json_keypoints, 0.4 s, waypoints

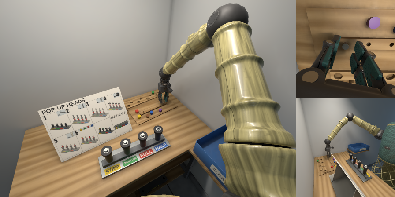R 820 -443 66, 0 0 -100, 11 99 0, 34. Base. Camera 130 -33 712, 72 -30 -63, -38 -93 0
{"arm": {"points": [819.8, -442.6, 185.5, 817.1, -469.6, 65.6, 823.0, -416.2, 65.5]}, "base": [0.0, 0.0, 0.000]}

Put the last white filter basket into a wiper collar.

{"arm": {"points": [819.8, -442.6, 170.4, 819.0, -452.9, 50.5, 821.2, -433.0, 50.4]}}
